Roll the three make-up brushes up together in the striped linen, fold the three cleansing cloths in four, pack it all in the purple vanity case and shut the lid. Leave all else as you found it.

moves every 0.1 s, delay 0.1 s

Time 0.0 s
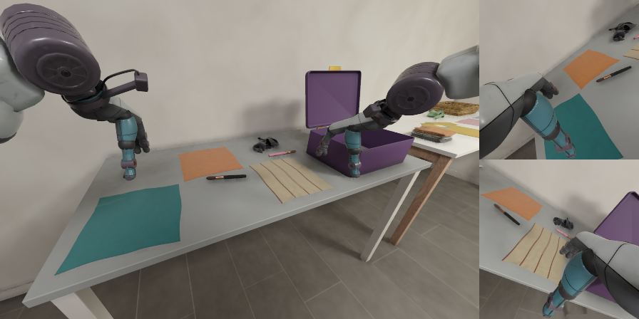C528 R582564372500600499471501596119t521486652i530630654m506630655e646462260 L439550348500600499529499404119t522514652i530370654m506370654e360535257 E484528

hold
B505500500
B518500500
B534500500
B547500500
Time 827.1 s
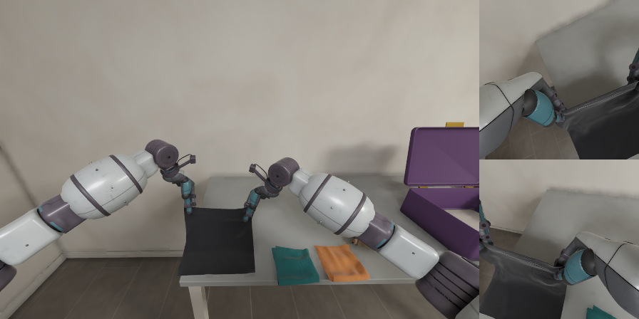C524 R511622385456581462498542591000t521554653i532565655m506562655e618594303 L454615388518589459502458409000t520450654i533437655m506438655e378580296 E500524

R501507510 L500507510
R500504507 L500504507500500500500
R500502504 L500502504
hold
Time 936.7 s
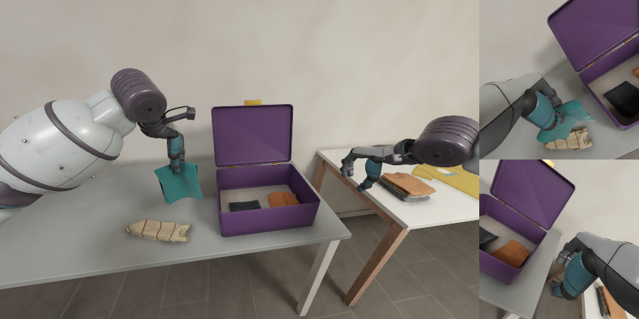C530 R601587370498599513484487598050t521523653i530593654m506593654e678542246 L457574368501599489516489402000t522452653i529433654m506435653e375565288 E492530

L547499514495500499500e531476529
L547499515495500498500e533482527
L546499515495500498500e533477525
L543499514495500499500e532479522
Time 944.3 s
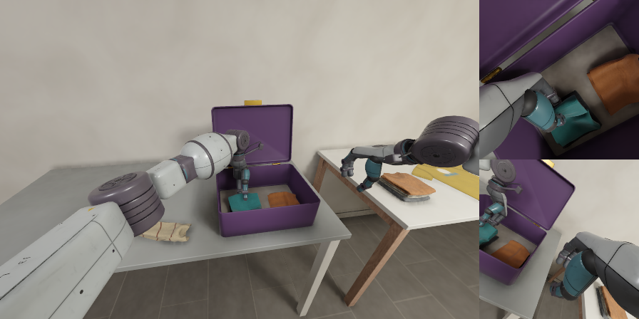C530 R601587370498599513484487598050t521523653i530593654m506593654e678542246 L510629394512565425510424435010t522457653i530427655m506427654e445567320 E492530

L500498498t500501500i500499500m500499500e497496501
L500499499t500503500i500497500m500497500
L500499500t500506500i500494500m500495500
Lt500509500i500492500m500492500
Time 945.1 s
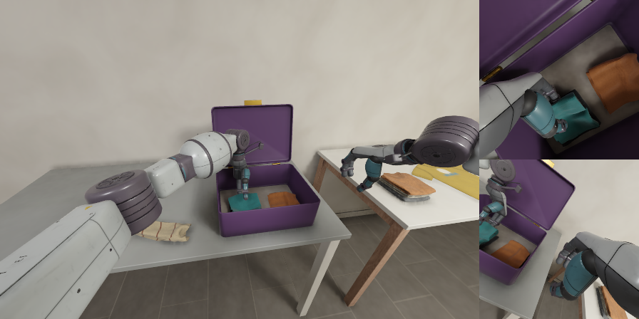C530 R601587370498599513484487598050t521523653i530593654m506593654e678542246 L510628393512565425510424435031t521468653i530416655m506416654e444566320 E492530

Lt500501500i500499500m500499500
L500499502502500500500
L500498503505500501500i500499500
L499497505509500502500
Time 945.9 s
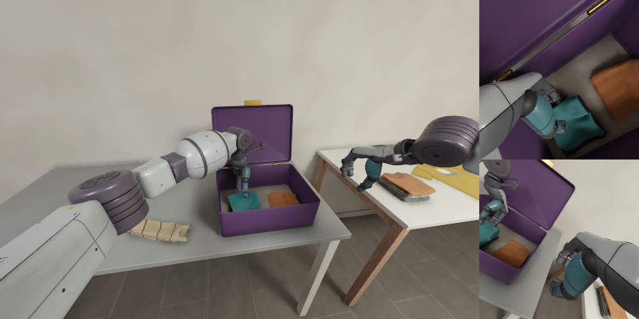C530 R601587370498599513484487598050t521523653i530593654m506593654e678542246 L509627397510578438512437423036t521470653i530414655m506414655e437565319 E492530

L499496506512500502500
L499495505512500501500
L499494504512500501500t500502500i500499500m500498500e483494498
L499493503512500502500i500498500
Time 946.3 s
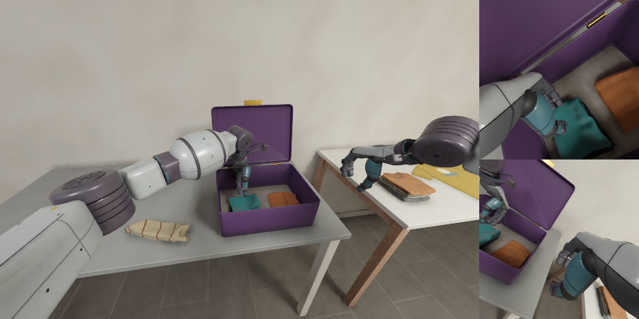C530 R601587370498599513484487598050t521523653i530593654m506593654e678542246 L509626400507588453513452413036t521470653i530414655m506414655e429564318 E492530

L500491502512500502500
L500486501512500501500
L500481499511500501500
L500478499510500502500
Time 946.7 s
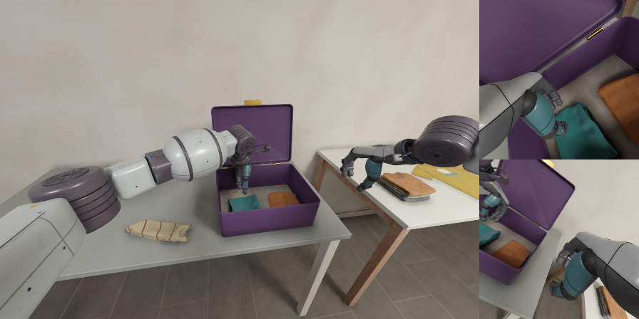C530 R601587370498599513484487598050t521523653i530593654m506593654e678542246 L509621401505595469514469406040t521472653i530412655m506412655e423561317 E492530

L501477499509500502500
L500480499507500501500
L500485499505500500500e493490499
L500492499
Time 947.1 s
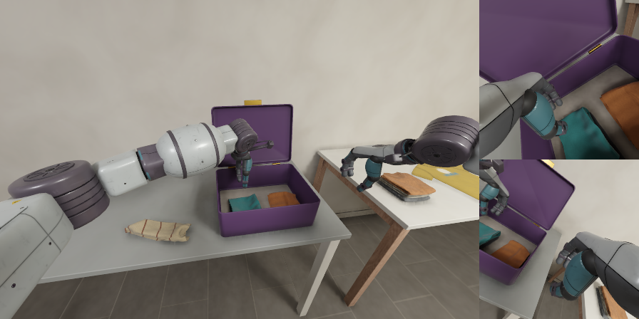C530 R601587370498599513484487598050t521523653i530593654m506593654e678542246 L508612401503598481515481403040t521472653i530412655m506412655e418557316 E492530

hold
hold
hold
R492496498500501500500t501498500i500502500m500501500 L500489498502500501500t500502500i500499500m500498500
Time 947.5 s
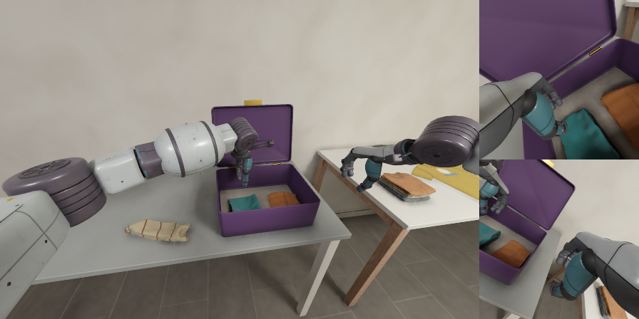C530 R601587370498599513484487598050t521523653i530593654m506593654e678542246 L509611401503598482515482403040t521472653i530412655m506412655e417555316 E492530

R482491495t501495500i500505500m500505500 L499477496504500501500t500505500i500495500m500495500
R472486491499501500500t500492500i500508500m500508500 L496465494505501501500t501508500i500492500m500492500
R467485490t500491500i500508500m500508500 L492462491506501501500t501501500i500499500m500499500e485481496
R463487491498501500500 L490467490507501501500t500502500i500499500m500499500e483482495
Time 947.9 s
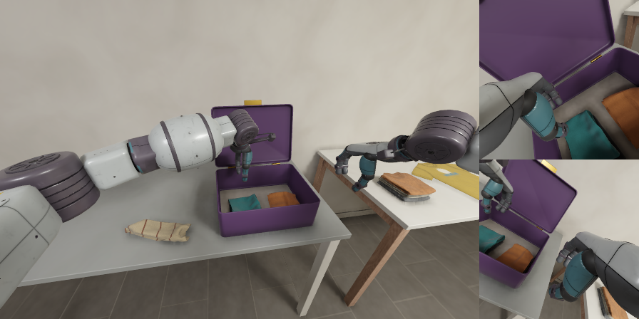C530 R593583367498599512486487598062t521517653i530599654m506600654e677543249 L507600399501599488514488402051t521478653i530406655m505406655e415552315 E492530

R462491492498502500500t500500501i499500500m500499500 L489477489506501501500t500504500i500497500m500497500e481488493
R461496494t500499500i500502500m500501500 L485489489503502500500t500508500i500492500m500492500e480495492
R461498495499501499500t500495500i500505500m500505500 L480494489501502500500t500510500i500490500m500489500
R461500495498501499500t500491500i500509500m500509500 L474498488501502500500t500511500i500489500m500489500
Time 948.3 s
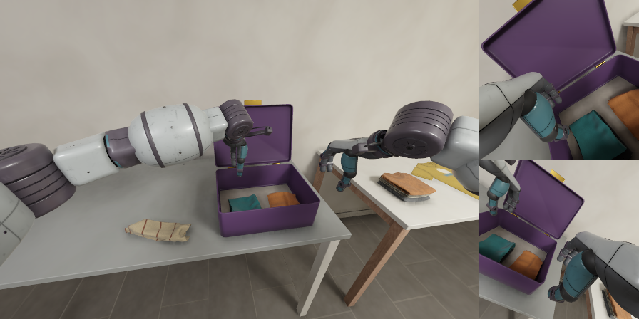C530 R577580364498599511488489599068t521514653i530603654m506602654e673549261 L502592395500600496513496401061t521482653i530401655m505401655e406546312 E492530

R460500495 L469498486501502500500t500511500i500490500m500490500
R459500495499501500500e479514538 L464498485e465499481
R459500495499501500500 L461497485500502500500e464498478
R459499495499501500500 L459497485501502500500e461499474
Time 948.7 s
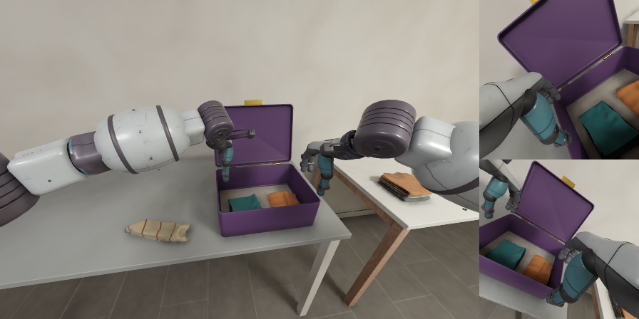C530 R560580361499600509489491599084t521505654i530610654m505610654e665557277 L489591389500600498510498401084t521494653i530390655m505390655e394547305 E492530

R459500496 L457498484501502500500e463501473
R459501497498501500500 L456499484500502500500e463501471
R459501497 L457499485500502500500e465500470
R459500497499501499500 L459500486501502500500e468500470
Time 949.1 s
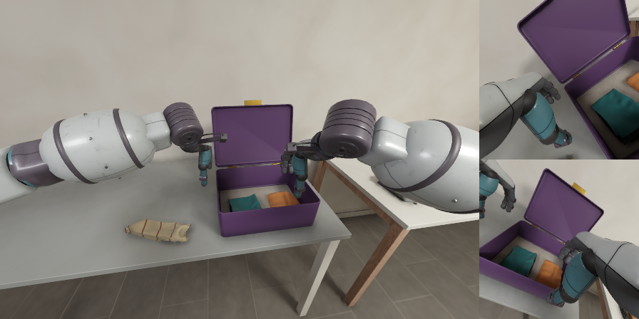C530 R543580359499600507491492599085t521505654i530611654m505610654e654562293 L470590382500600499507499400085t521495653i530390655m505390655e378547293 E492530

R459500497499501499500 L461500487e470501470
R459500497 L462501488500501500500e473501471
R460500498499501500500 L464502489500502500500
R460501499499501500500 L465505490
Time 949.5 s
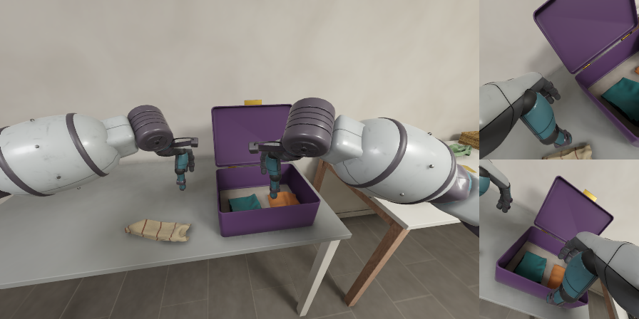C530 R526579358500600506492494599085t521505654i530611654m506610654e638565308 L454590377500600501505501400085t521495653i530390655m505390655e365547280 E492530

R459501499499501500500 L466507490499501500500
R458502500499502500500e460497527 L466509490499501500500
R456503500499502500500e463485526 L466511490500502500500
R455504500499501500500e465476524 L466514490
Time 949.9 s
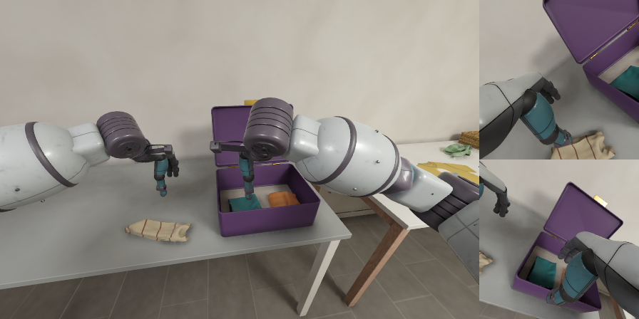C530 R508580357500600505494495600085t521505654i530611654m506610654e621567320 L440593372500600500502500400085t521495653i530390655m505390655e356549268 E492530

R455506500499501500500e464479522 L466516490500501500500
R456508501499502500500e463479520 L466517491500501500500
R457510502499502500500e463481518 L467519491500502500500
R458510502499502501500e462490515 L467520492
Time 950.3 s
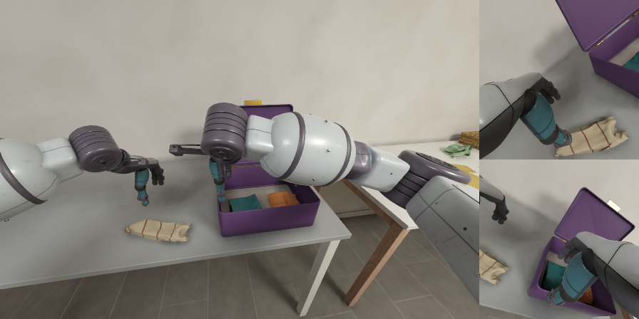C530 R489583357500600503497497600085t521505654i530611654m506610654e605558330 L425600368500600500500500400085t521495653i530390655m505390655e349551256 E492530

R460511502499502501500 L467522492500501500500
R463512502 L467524492500501500500
R466514502499501500500 L468524492500502500500e490501474
R470515502499502500500 L471523493
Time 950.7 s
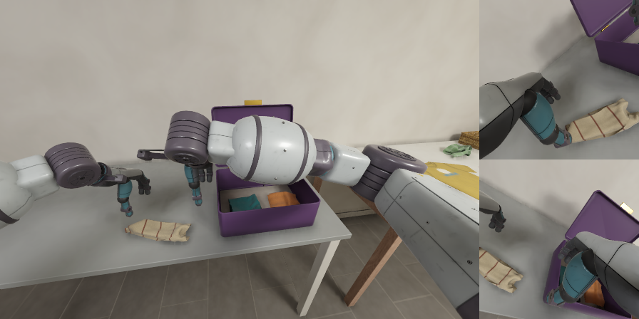C530 R473588358500600502499498600085t521505654i530611654m506610654e588556335 L411610364500600500498500400085t521495653i530390655m505390655e344553244 E492530

R473516502 L474519495
R477520502500501501500e478508502 L480516496500501500500
R479526502500501501500e481510501 L486512497
R481533502500502500500e483515500 L493507499
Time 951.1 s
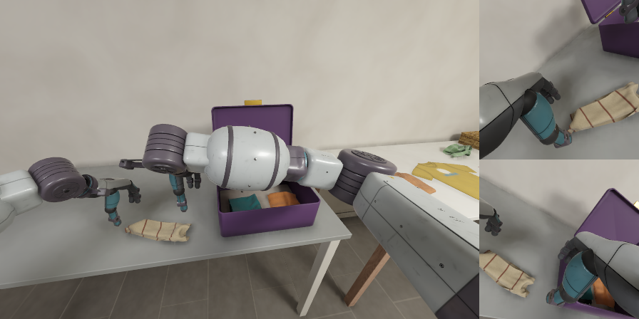C530 R462596359500600500502500600085t521505654i530611654m506610654e576560337 L402617362500600500496500400085t521495653i530390655m505390655e342553237 E492530

R483537502e484519498
R486537503e488519497
R489534502500501501500e491518497
R493528501e494515497
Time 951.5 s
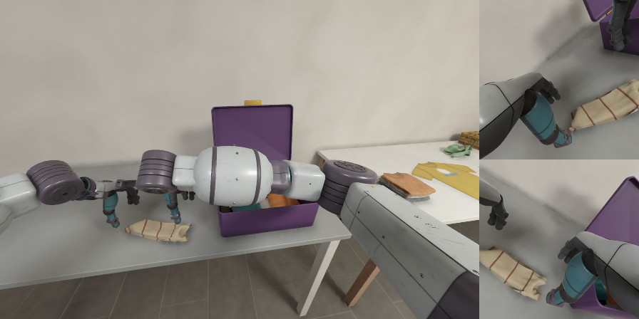C530 R455611360501600500503500600085t521505654i530611654m506610654e569567336 L400619362500600500496500400085t521495653i530390655m505390655e342553235 E492530

R495520501e496510498
R497510501
hold
hold
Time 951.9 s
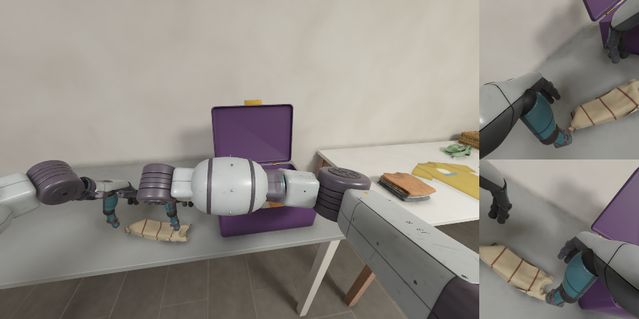C530 R453618360500600500504500600085t521505654i530611654m506610654e567571335 L400619362500600500496500400085t521495653i530390655m505390655e342554235 E492530

hold
R499502498501499500500t500498500i500502500m500502500 L504502499500502499500i500499500m500499500
R497505496501496501500i500503500m500503500 L508505499500504499500
R495509494500494502500t500498500i500502500 L511509498500506499500
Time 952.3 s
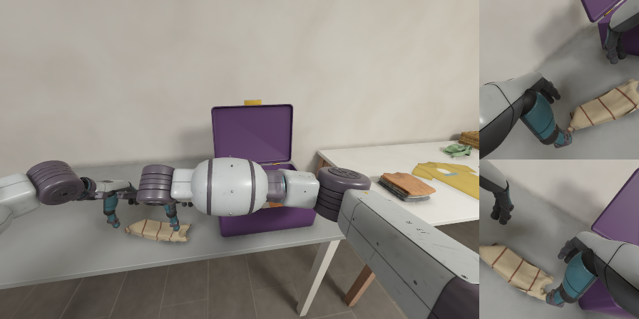C530 R452619359500600501503499600087t521504654i530612654m505611654e567571335 L401619361500600500494500400085t521495653i530390655m505389655e342554236 E492530

R496512494500492502500 L513512498500507498500
R496514495500492502500 L510515499499507498500
R498515497501492502500 L506516500499507498500
R499518499 L503517500
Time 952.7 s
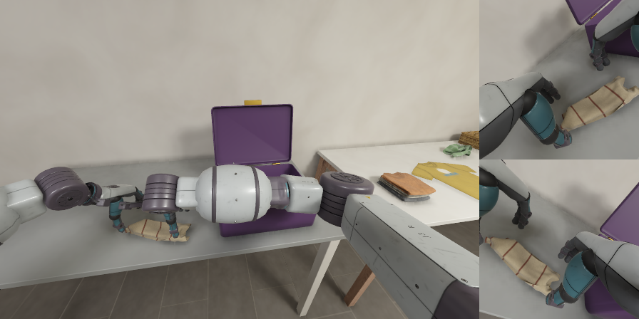C530 R450624357497600501492499600090t521503653i530613654m505613654e570574334 L406624361502600499485500401086t521495653i530389655m505389655e342555237 E492530

R500520500e503507497 L501519500
R500519500 L500519500
R500517501500500500500 L499517500
R500515500 L500514499
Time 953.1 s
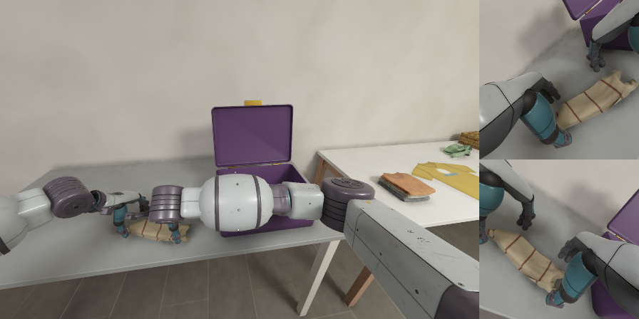C530 R451632357496600501489498599090t521503653i530613654m505613654e572578333 L406632361503600499482500402086t521495653i530389655m505389655e343558237 E492530

R500511500 L500510500
R500506500 L500505500
hold
hold
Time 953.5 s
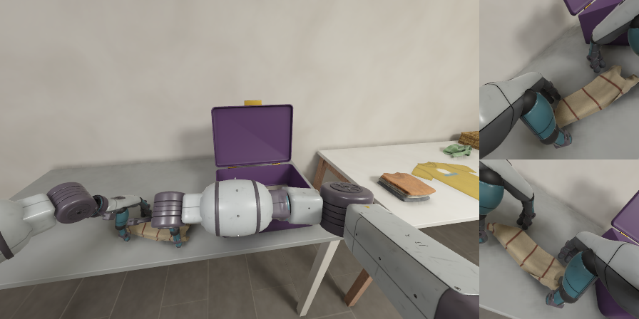C530 R450636357496600501489499599090t521503653i530613654m505613654e572581332 L406636361503600499482500402086t521495653i530389655m505389655e343560238 E492530

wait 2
R500500500
R500502500 L500503500
R500505500 L500505500
R500506500 L500506500
R500506500 L500506500
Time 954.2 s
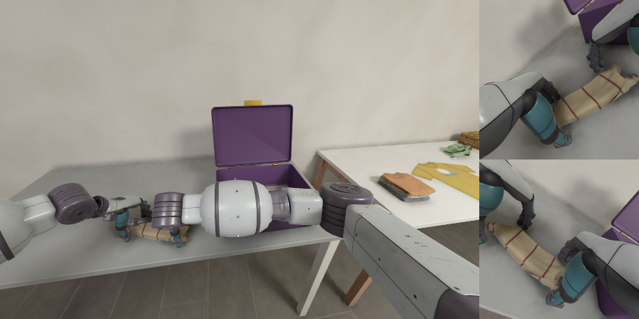C530 R450637357496600501489499599090t521503653i530613654m505613654e572581332 L406637361503600499482500402086t521495653i530389655m505389655e343560238 E492530

R500505500 L500505500
R500505500 L500504500
R500504500 L500503501
R500503500 L500503500
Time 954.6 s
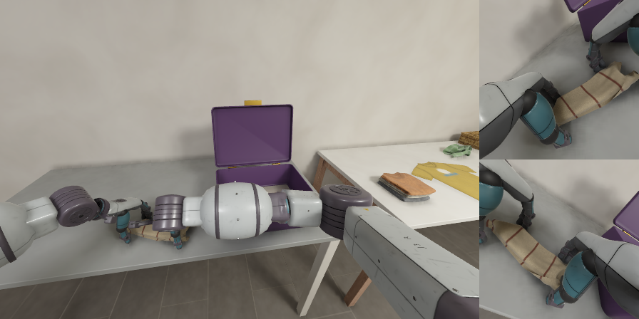C530 R450639357496600501489499599090t521503653i530613654m505613654e572583332 L406639361503600499482500402086t521495653i530389655m505389655e343561238 E492530

R500503500 L500503500
hold
hold
Lm501500500
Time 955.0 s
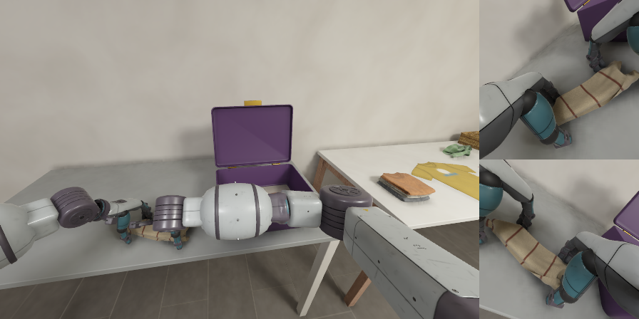C530 R450640357496600501489499599090t521503653i530613654m505613654e572583332 L406640361503600500482500402086t521495653i530389655m505389654e343561238 E492530

hold
hold
Rt501500499m501501500
hold
Rm501501501 L500503500
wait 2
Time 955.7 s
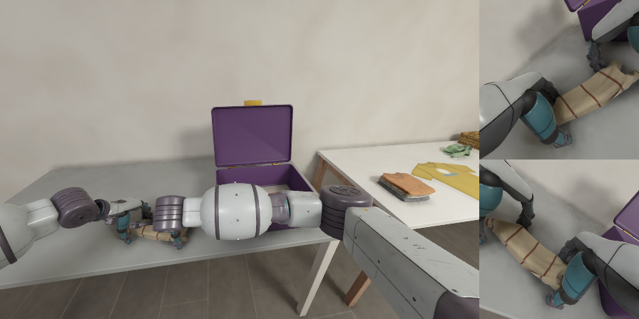C530 R450640357497600501489498599090t521502653i530613654m506613654e571583332 L406640361503600500482501402086t521495653i530389655m506389654e343561238 E492530

Rt500500501
Rt500504501i500499500m499500500 Lt500498500i500502499m500502500
Rt500503501i500498500m500498500 Lt500494501i500501500
Rt500506501i500497501m500499500 Lt500487500i500505500m500504500
R500502500t500511501i500494501m500497500 Lt501482500i500508501m500506500
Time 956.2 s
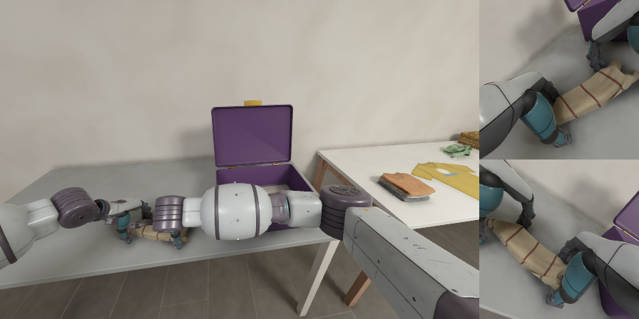C530 R450639357497600501489498599089t521503653i530612654m506613654e571583332 L406640361503600500482500402084t521494653i530390655m506389654e343561238 E492530

Rt500516500i500492501m500495500 L500502501t501486500i500507500
R500503501t501518500i500490500m500494500 L500503501t500495500
Rt501523498i500487499m500492499 Lt500501500
Rt501517498m500492499 Lt500504500i500498500
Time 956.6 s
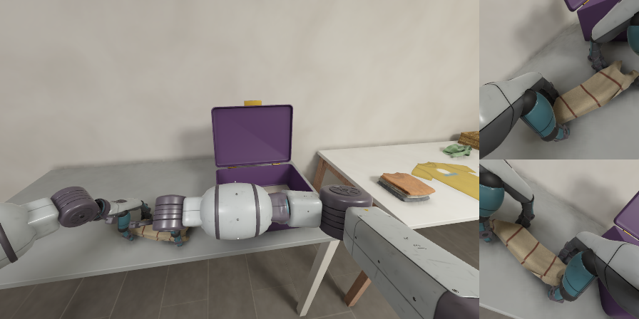C530 R450639357496600500489499599067t522517654i530601655m506607654e571583332 L406640361503600499482500402065t522482653i530398655m506394654e343561238 E492530

Rt500509498i500494499m500492499 L500502501t500507500i500496500m500499501
Rt499498500i500499500m500494501 L500502500t499508500
R500502500t499493501i500502500 Lt499508500
Ri500502500 Lt500504500
